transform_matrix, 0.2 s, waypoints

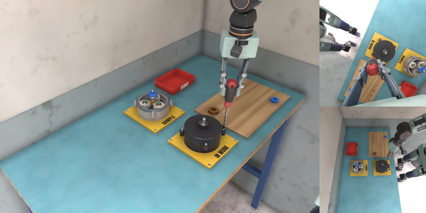R 442 37 1094, 1 0 -100, 75 66 1, 31. Base. Camera 83 720 1583, 56 -57 -60, -72 -70 -1
matrix: -0.656 0.755 0.006 0.442 0.755 0.656 0.001 0.037 -0.003 0.006 -1.000 1.094; gripper: 0.031
base: 0.000 0.000 0.000

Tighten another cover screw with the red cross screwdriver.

matrix: -0.224 0.974 0.002 0.443 0.974 0.224 0.006 0.037 0.005 0.003 -1.000 1.091; gripper: 0.000
